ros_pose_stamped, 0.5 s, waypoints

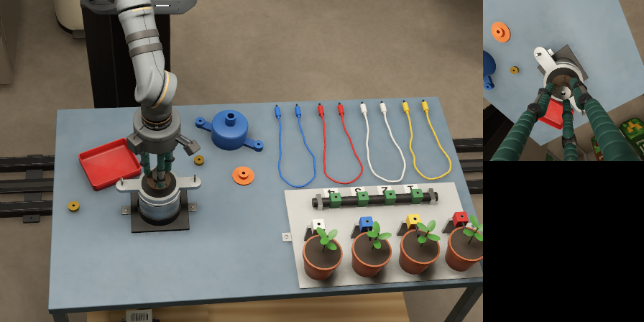R 628 89 159, 0 0 -100, 99 16 0, 40. Camera 1650 99 1634, -58 10 -81, 7 99 7
pose: {position: {x: 0.6284, y: 0.0886, z: 0.1594}, orientation: {x: -0.649, y: -0.761, z: -0.001, w: 0.001}}
gripper: {position: 0.0402}

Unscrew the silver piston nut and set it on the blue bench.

pose: {position: {x: 0.6283, y: 0.0888, z: 0.1594}, orientation: {x: -0.723, y: -0.691, z: -0.003, w: -0.002}}
gripper: {position: 0.0214}
